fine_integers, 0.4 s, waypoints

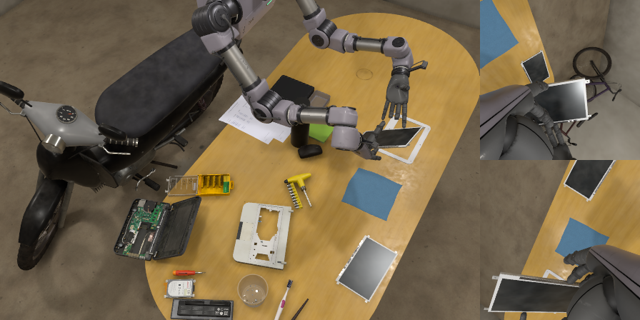R 631 -123 451, 21 96 -16, 13 -19 -97, 96, tips 15 -12 123, 28 125 114, 5 106 127, -16 107 121, -40 102 103. L 633 33 485, 18 -89 42, -28 36 89, 96, tips 15 12 123, 31 -145 95, 5 -99 125, -15 -98 122, -44 -122 86. Base. Camera 846 -1168 1695, -37 47 -80, 83 55 -6
63075,-12262,45145,-17363,442,-2786,9600,1498,-1232,12282,2810,12529,11417,500,10607,12720,-1620,10722,12138,-3973,10203,10318,63252,3335,48461,11436,-83,3612,9600,1505,1217,12287,3055,-14528,9470,500,-9868,12529,-1539,-9833,12175,-4417,-12160,8565,0,0,0

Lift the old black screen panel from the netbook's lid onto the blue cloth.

63231,-11647,42894,-17065,396,-2822,9600,1499,-1201,12307,2801,12535,11420,500,9779,12982,-1661,10754,12158,-3972,10200,10320,63030,2750,46242,11026,-23,3361,9600,1500,1194,12310,2958,-13749,10351,500,-9816,12531,-1492,-9823,12176,-4453,-12143,8595,-15,-2,0
